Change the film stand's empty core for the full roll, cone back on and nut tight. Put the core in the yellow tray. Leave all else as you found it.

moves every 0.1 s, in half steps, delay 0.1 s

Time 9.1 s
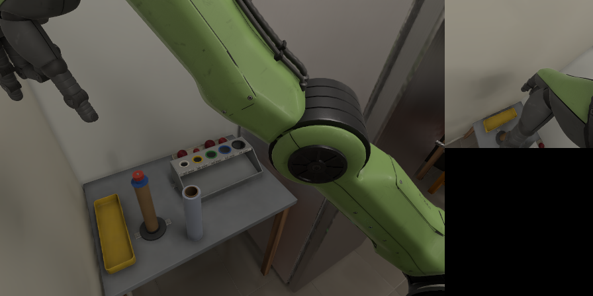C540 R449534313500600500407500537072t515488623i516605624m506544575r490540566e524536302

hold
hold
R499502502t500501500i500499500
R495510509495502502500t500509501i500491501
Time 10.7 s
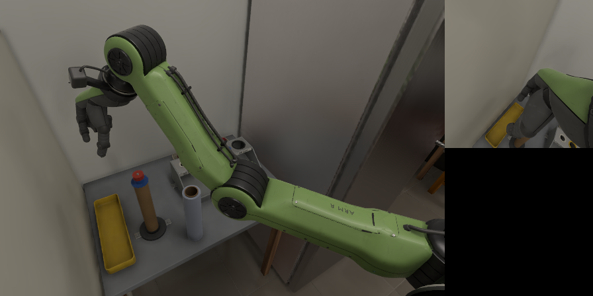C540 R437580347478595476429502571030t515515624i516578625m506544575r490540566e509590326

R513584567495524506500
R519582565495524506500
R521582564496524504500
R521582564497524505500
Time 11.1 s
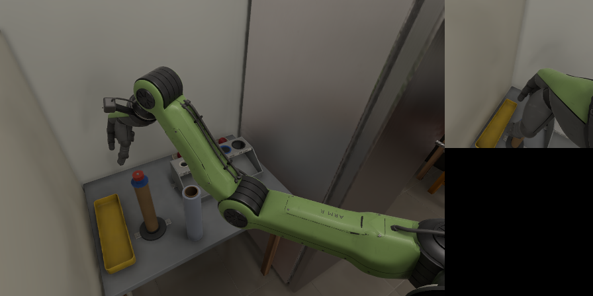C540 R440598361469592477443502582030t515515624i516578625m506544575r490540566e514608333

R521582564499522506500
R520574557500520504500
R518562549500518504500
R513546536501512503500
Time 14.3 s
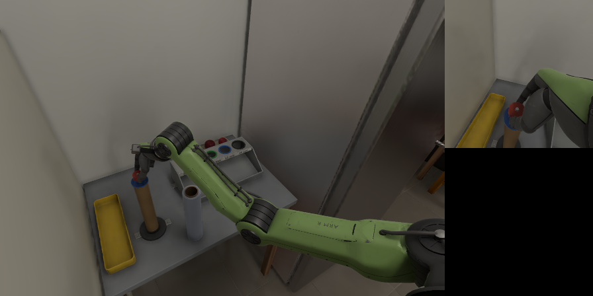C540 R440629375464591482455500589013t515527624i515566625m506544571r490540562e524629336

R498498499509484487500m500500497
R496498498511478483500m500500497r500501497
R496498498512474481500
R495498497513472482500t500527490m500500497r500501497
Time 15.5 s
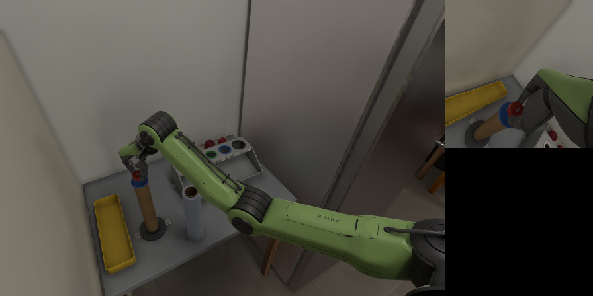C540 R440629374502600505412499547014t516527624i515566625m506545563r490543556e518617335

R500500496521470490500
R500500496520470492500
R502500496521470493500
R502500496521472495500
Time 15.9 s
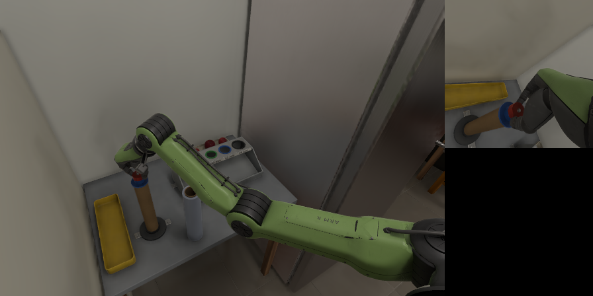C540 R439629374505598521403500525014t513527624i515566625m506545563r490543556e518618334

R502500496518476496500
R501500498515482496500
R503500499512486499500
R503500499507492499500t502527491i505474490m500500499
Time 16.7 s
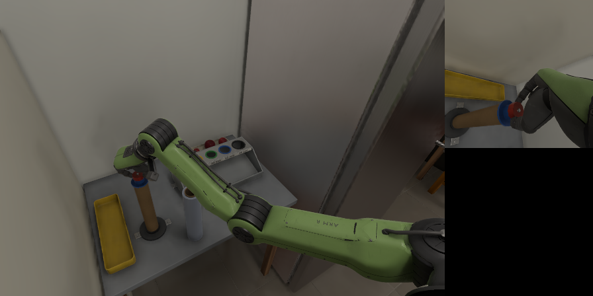C540 R439629374503594534400500510014t513527624i518566625m506545562r490543556e518621333

Rt502514496i500487496
Rt501500500i499500500
Rt500499500i500502500
Rt500497500i501502500
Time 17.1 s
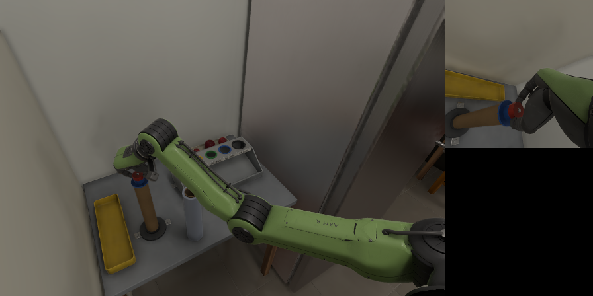C540 R440629374503594534400500509016t512525624i517568626m506545562r490543556e518621332

Rt500497500i501503500
Rt501493500i500506500m500499503r500499502
Rt502495500i498506500m500499507r500498506
Ri498503500m500499509r500497507
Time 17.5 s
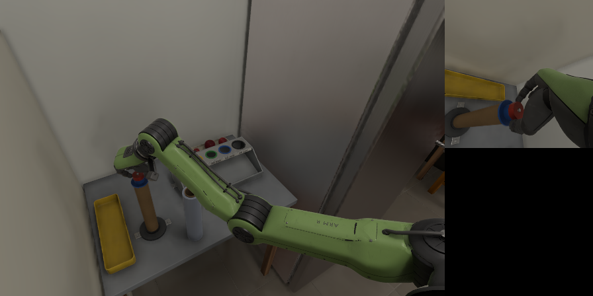C540 R440629374503594534400500509024t513520624i518574626m506544565r490542558e518621333

Ri498500500m500499507r500498506
Rt501500500m500500505r500499504
Rr500500503
hold
Rm500500501
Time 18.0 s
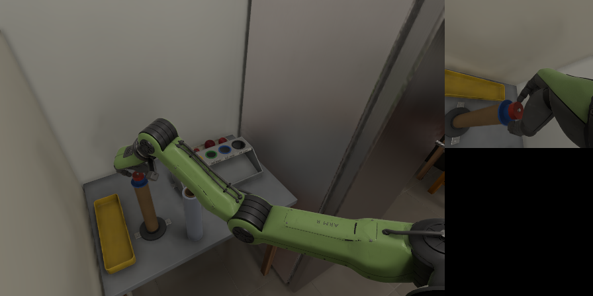C540 R440629374503594534400500509025t515519624i516574626m506543574r490540566e518621333

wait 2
R500500500499502502500t500492500i499508500
R502502501496506507500
R503504499496512512500
R504504500494516517500
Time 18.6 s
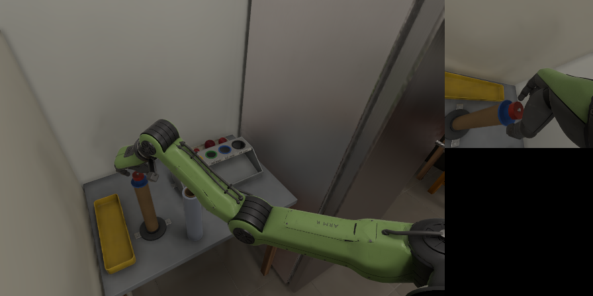C540 R440629374500595532401495514035t515512624i515582626m506543574r490540566e519624333

R507504499492518521500
R507504499491520522500
R507506499490520524500
R507506499490520524500
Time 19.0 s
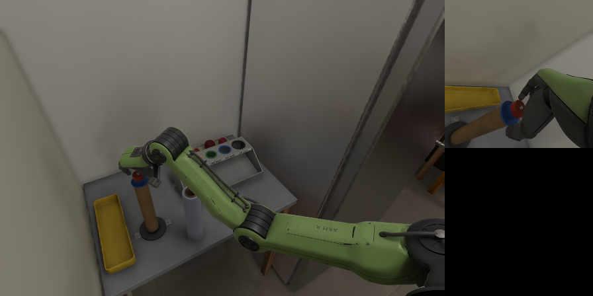C540 R441630373488596527406480529036t515511624i515582626m506543574r490540566e523632332

R507506499488518523500
R507506499490518524500
R507506499491516522500
R504506500490512520500
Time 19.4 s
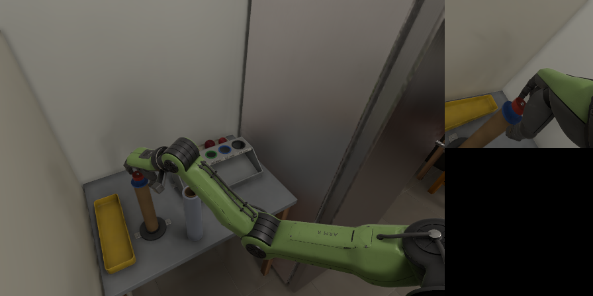C540 R442632373474594522416467543037t515511624i515582626m506543574r490540566e528639332

R503504499493508514500
R503502499495506509500
hold
hold
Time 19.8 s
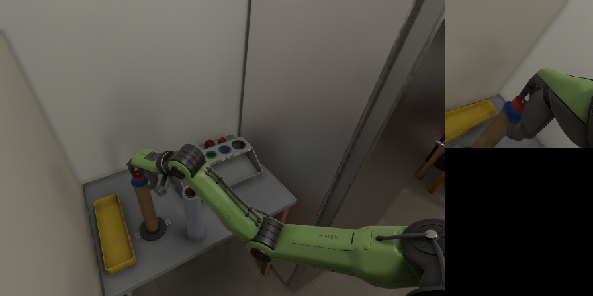C540 R442632373468593519421463548037t515511624i515582626m506543574r490540566e531642332

hold
R504500484500498500500
R509500469497496501500
R514500462497496501500
R520498465i501494500
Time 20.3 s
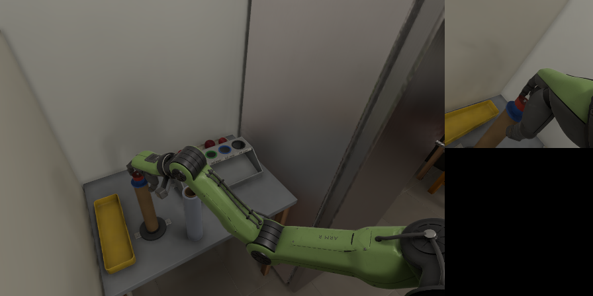C540 R443632370468593518420463548039t515511624i514587625m506543574r490540566e531643330

R530498481i500492500
R535498502503502499500i500493500
R529500517503504499500i499495499
R522502527501506498500
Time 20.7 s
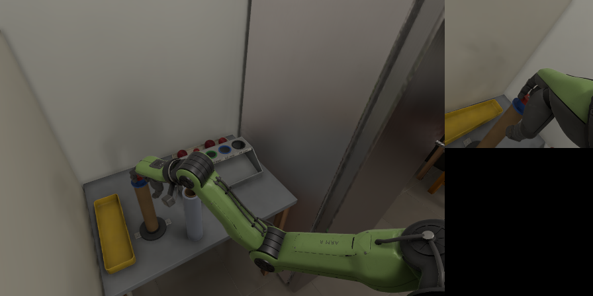C540 R448632365467593519420462547035t515511624i517579626m506543574r490540566e534648329

R514504534501506498500i497502500
R505502534503506499500i498504500
R491500531i498507501
R478500527i499508501
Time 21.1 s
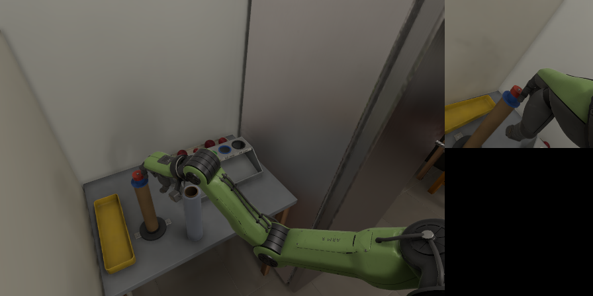C540 R451632371469593521422462549033t515511624i515575625m506543574r490540566e536647332

R469500509498498499500i499509501
R466500492497496501500i500508500
R472498479497494501500i502505500
R480496470499494502500i503500500
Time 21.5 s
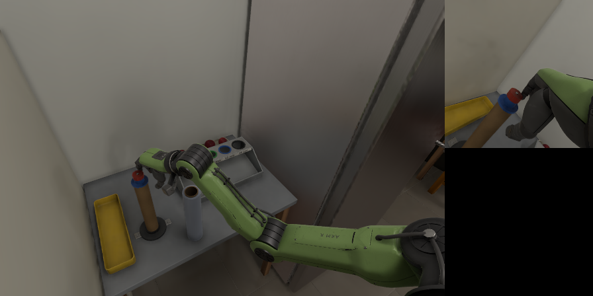C540 R445632373468593520422463549039t515511624i512587625m506543574r490540566e532643332

R490498466499494502500i503496500
R502498465497496501500i502493500
R516500472i501492500
R529500483i500492500
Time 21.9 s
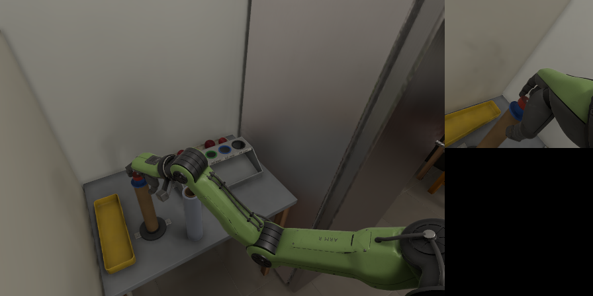C540 R444632367467593517420463547039t515511624i516588625m506543574r490540566e531645329

R531500500503502499500i500492500
R529500514503504499500
R522502527503506499500i498496500
R517502533501506498500i498501500
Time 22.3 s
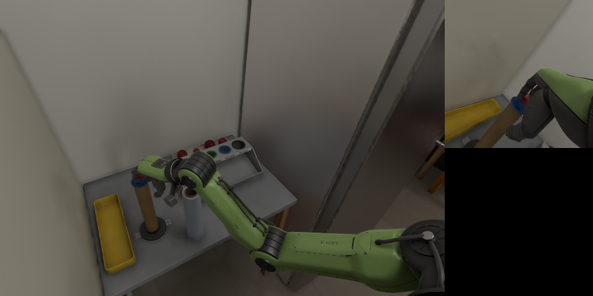C540 R450631366467593519421462547034t515511624i517577625m506543574r490540566e535648330

R504502536502506496500i497504500
R492500534i497506500
R477502524i498508501
R468500511499498502500i499509501
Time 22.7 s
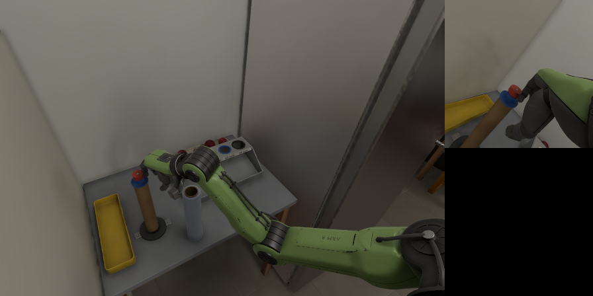C540 R451632372469593522422463550033t515511624i515576625m506543574r490540566e535646333

R468500493499496502500i500508500
R473498478497494501500i501505500
R480496470497494501500i502501500
R488496467497494501500i503496501
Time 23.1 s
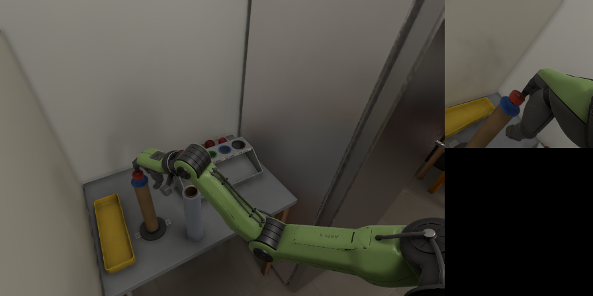C540 R444632372468593519421463549040t515511624i512590625m506543574r490540566e531643331

R502498465i503493501
R515498470499496502500i502491500
R528500485500500500500i501491500
R533500501502504501500i500492500
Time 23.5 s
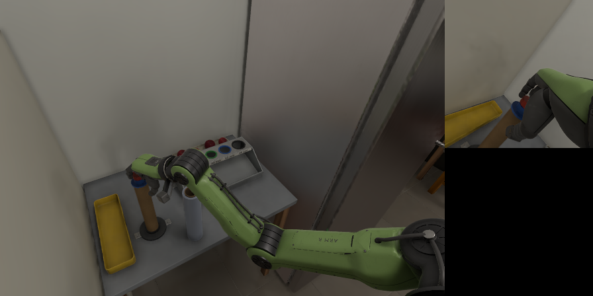C540 R445632365467593517420463547038t515511624i516586625m506543574r490540566e532646328

R529500514503504499500i499494500
R523500525501506498500i499496500
R514502534501506498500i498500500
R504502536503506499500i498504500
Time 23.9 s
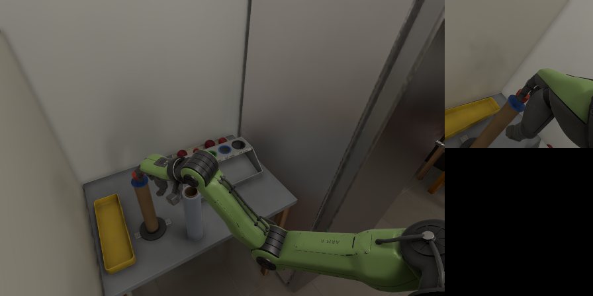C540 R451631368468593520421462549033t515511624i517576625m506543574r490540566e535647331

R489500530503504499500i497506500
R476500526i498509500
R470500512500498500500i499510500
R466500492497496501500i500510500
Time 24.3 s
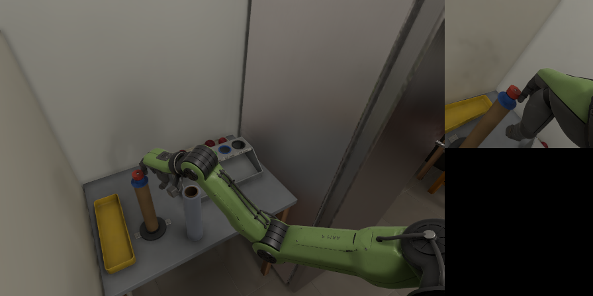C540 R449632374469593522422462550034t515511624i514578625m506543574r490540566e534644333

R471498477497494501500
R480496470499494502500i502501500
R490496466499494502500i503497500
R499496466497496501500i503493500
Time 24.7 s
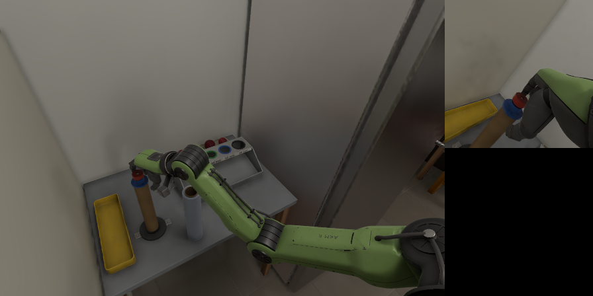C540 R444632371468593519421463548041t515511624i513591625m506543574r490540566e531643331

R516498472i502492500
R529498483i501492500
R531500500502502501500i499493500
R529500514503504499500i498493500
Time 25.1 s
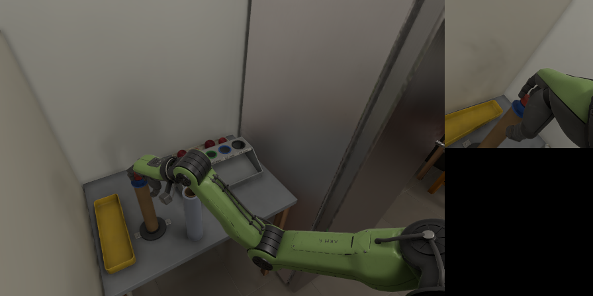C540 R447631365467593518420463547038t515511624i517584625m506543574r490540566e533647329

R522502527503506499500i498496500
R514502534501506498500i498500501
R503502535501506498500i498503501
R490500533503504499500i498506501
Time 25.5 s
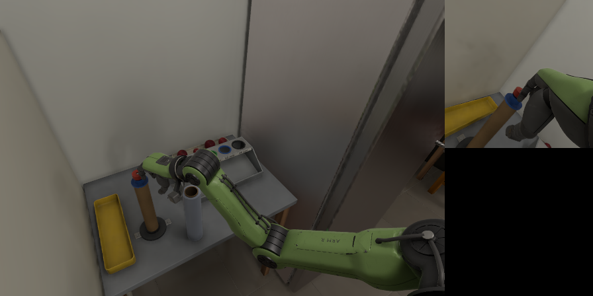C540 R451631370469593521421462549033t515511624i516574625m506543574r490540566e535647332

R477500524i498509500
R468500511498498499500i499509500
R466500492497496501500i500509500
R472498479i501506500
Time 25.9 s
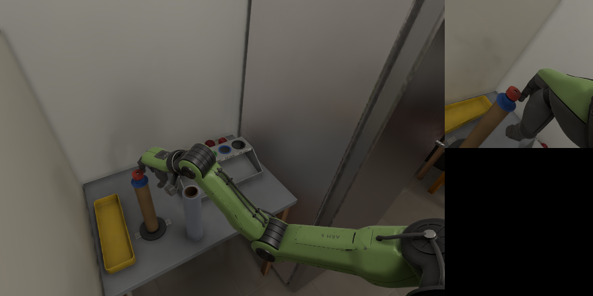C540 R447632374469593521422463550037t515511624i513583625m506543574r490540566e533644333

R483496480499496502500i502501500
Ri503496500
Ri502493500
R502498501i501492500
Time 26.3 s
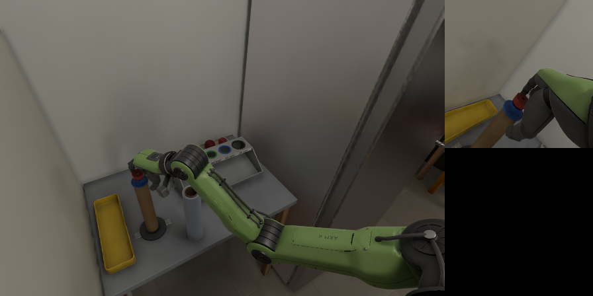C540 R444631371468593519421463548041t515511624i515590625m506543574r490540566e531643331

Ri501491500
Ri500490501
Ri500489501
Ri500488500
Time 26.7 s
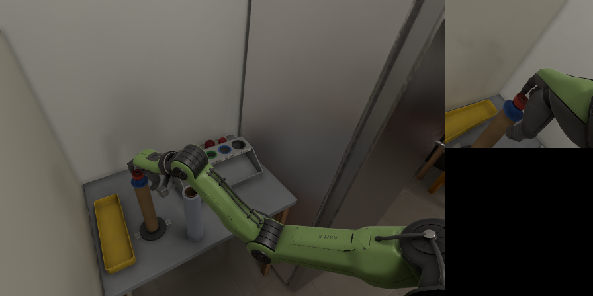C540 R444631372468593520421463548040t515511624i516588625m506543574r490540566e531643331

Ri500487500
R501500498i500486500
R488500496
R478498495498498499500i500486499
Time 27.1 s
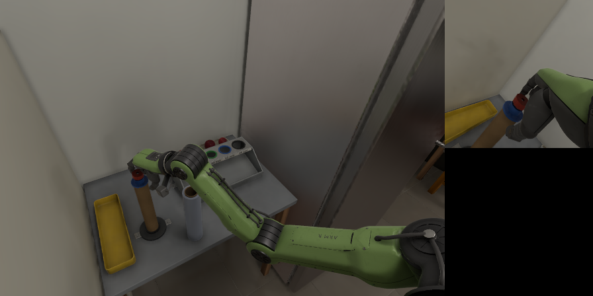C540 R443631372468593519421462548038t515511624i515585626m506543574r490540566e530642331

R481496497497498496500i500488499
R490496502496498491500i500494499
R495494506495498484500i500498500
R495490509493498479500i500501500
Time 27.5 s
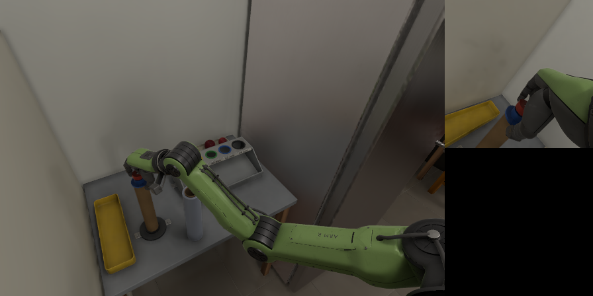C540 R440631372473595517418468548032t515511624i515573625m506543574r490540566e526637332

R495488509491498473500i500503500
R494488508490496470500t500506500i500501500
R494488508488496474500i500501500
R497490510491498478500t500502500
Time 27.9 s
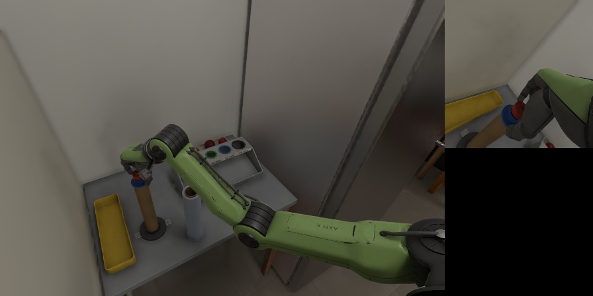C540 R439629373492599509413488548031t515514624i515575625m506543574r490540566e520623334

R500492509494498486500t501507499i501493499m500500499r500500499
R500494504496498491500t500501500i500500501m500501500r500500501
Rt500507500i500495500m500500499r500500499
Rt500499501i499504501m500500501r500500501
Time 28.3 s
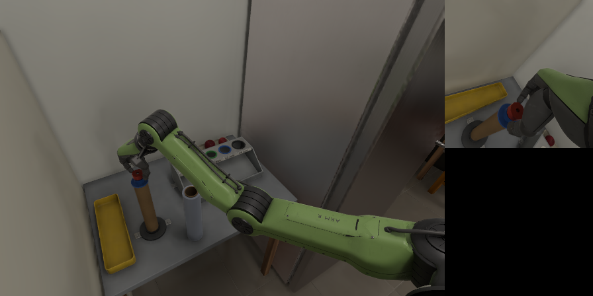C540 R440627374502600505412500547025t515518624i516573625m506544574r490540566e517615335

R500502500500500500500t500499500
R502500501
Rt500506500i500494500
R500500500t500505500i500494500
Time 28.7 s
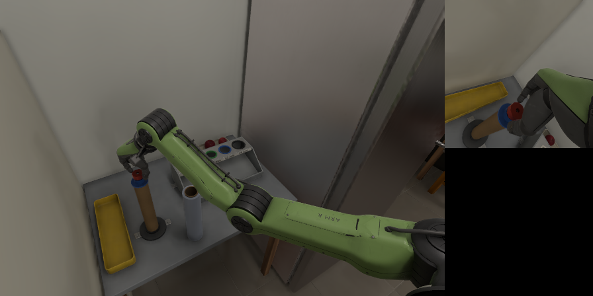C540 R440627374503600505412500547026t515518624i515575626m506543574r490540566e517616335

Rt500505500i500494500
Rt500504500i500494500
Rt500504500i500493500
Rt500504500i500498499
